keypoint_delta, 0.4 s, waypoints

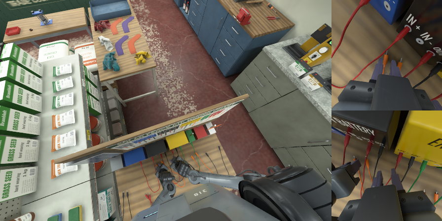R 58 974 -45, -27 93 23, 66 0 75, 26. L -57 1029 -105, -29 93 22, 60 0 80, 23. Base. Camera 1060, 0 93 36, 100 0 0

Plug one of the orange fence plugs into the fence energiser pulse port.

R500500500 L494516502 B500500500
